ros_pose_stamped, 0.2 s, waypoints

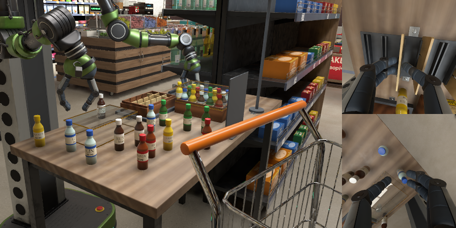R 422 -322 1004, -12 -10 -99, -76 -63 16, 32, tips 0 -25 146, 12 24 147, -12 24 147. L 502 497 893, -12 2 -99, 97 -19 -12, 11, tips 0 15 145, 12 -12 147, -12 -13 147. Base. Camera 1004 -1033 1283, -35 88 -32, 93 37 3
right_pose: {position: {x: 0.4224, y: -0.3219, z: 1.0042}, orientation: {x: 0.902, y: -0.424, z: -0.031, w: 0.072}}
right_gripper: {position: 0.0319}
right_thumb: {thumb_x: 0.0000, thumb_y: -0.0251, thumb_z: 0.1458}
right_index: {index_x: 0.0115, index_y: 0.0239, index_z: 0.1466}
right_middle: {middle_x: -0.0115, middle_y: 0.0239, middle_z: 0.1466}
left_pose: {position: {x: 0.5015, y: 0.4969, z: 0.8933}, orientation: {x: -0.769, y: -0.636, z: 0.041, w: 0.045}}
left_gripper: {position: 0.0105}
left_thumb: {thumb_x: 0.0000, thumb_y: 0.0149, thumb_z: 0.1451}
left_index: {index_x: 0.0115, index_y: -0.0122, index_z: 0.1469}
left_middle: {middle_x: -0.0115, middle_y: -0.0132, middle_z: 0.1465}
base: {forward: 0.0000, left: 0.0000, turn_left: 0.000}

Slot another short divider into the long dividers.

right_pose: {position: {x: 0.4223, y: -0.3224, z: 1.0041}, orientation: {x: 0.900, y: -0.428, z: -0.030, w: 0.073}}
right_gripper: {position: 0.0325}
right_thumb: {thumb_x: 0.0000, thumb_y: -0.0253, thumb_z: 0.1458}
right_index: {index_x: 0.0115, index_y: 0.0245, index_z: 0.1465}
right_middle: {middle_x: -0.0115, middle_y: 0.0245, middle_z: 0.1465}
left_pose: {position: {x: 0.5014, y: 0.4973, z: 0.8903}, orientation: {x: -0.773, y: -0.631, z: 0.040, w: 0.047}}
left_gripper: {position: 0.0019}
left_thumb: {thumb_x: 0.0000, thumb_y: 0.0109, thumb_z: 0.1451}
left_index: {index_x: 0.0115, index_y: -0.0061, index_z: 0.1464}
left_middle: {middle_x: -0.0115, middle_y: -0.0082, middle_z: 0.1465}
base: {forward: 0.0003, left: -0.0007, turn_left: 0.000}
